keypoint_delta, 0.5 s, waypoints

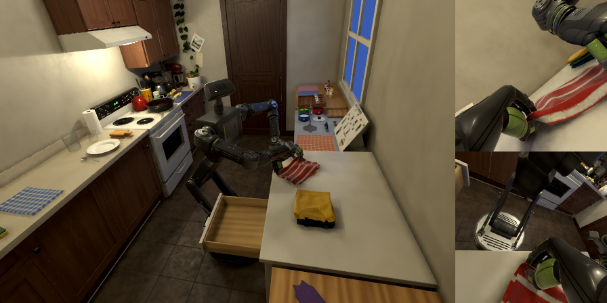R 238 959 1346, 9 99 -11, -68 14 72, 2, tips 16 42 121, 21 58 124, 4 59 124, -13 58 122, -28 60 109. L 399 945 1472, 45 72 -52, -48 69 54, 10, tips 15 -34 124, 21 -60 125, 4 -59 125, -13 -60 122, -28 -62 109. Base. Camera 1795, -6 49 87, 99 11 0

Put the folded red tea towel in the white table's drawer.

R499500501502499496496501502t499496502i500498500m500499500r500496500l500496500 L500500500502497498498503503t500500500i500501499m500500500r500500500l500501500 B500500500
